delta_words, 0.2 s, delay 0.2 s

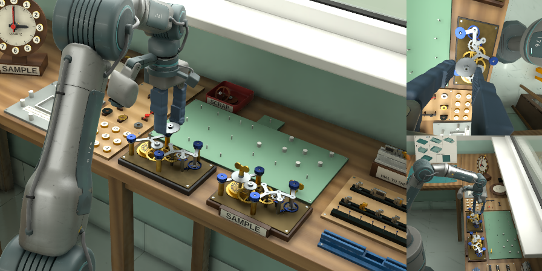R -51 850 1273, 0 99 -13, -66 -10 -75, 39. Base. Camera 934, 3 56 83, 100 -5 0

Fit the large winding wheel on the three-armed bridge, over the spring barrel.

R left 35 down 8 tipnear 3 ccw 28 tipleft 6 close 3 B500500500
